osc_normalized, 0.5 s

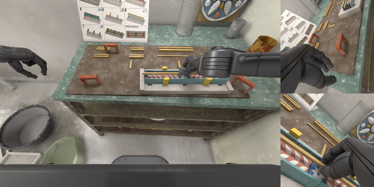R 483 -196 811, 16 0 -99, 99 -8 16, 2, tips 12 31 105, 20 45 106, 5 46 105, -9 36 47, -18 35 42. L 409 359 881, 0 0 -100, -70 71 0, 15, tips 12 -25 105, 20 -53 106, 5 -53 105, -9 -34 55, -18 -33 50. Base. Head 0 56. Camera 123 1 1184, 56 0 -83, 0 -100 0

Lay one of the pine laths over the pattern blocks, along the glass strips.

[-0.003, -0.001, 0.001, 0.000, 0.000, 0.000, 0.79, -0.014, -0.090, 0.025, 0.010, 0.062, 0.014, 0.001, 0.058, 0.017, 0.000, 0.000, 0.000, 0.000, 0.000, 0.000, 0.000, 0.000, 0.000, 0.000, 0.000, 0.000, 0.62, 0.000, 0.000, 0.000, 0.000, 0.000, 0.000, 0.000, 0.000, 0.000, 0.000, 0.000, 0.000, 0.000, 0.000, 0.000, 0.000, 0.000, 0.000, 0.000, 0.000]
